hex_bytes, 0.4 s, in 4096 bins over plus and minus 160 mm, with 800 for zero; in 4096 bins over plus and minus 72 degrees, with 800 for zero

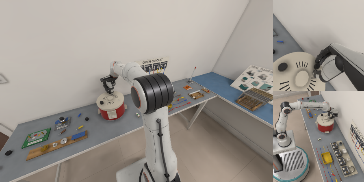R -237 507 647, 0 100 -2, -69 2 72, 32, tips 21 40 176, 33 93 178, 9 93 178, -14 58 92, -30 56 84. Camera 682, 0 61 79, 100 0 0

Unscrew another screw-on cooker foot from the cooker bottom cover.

80B7FD8058037FFA3CC3B8008008008008008008008008008017F2817800800800
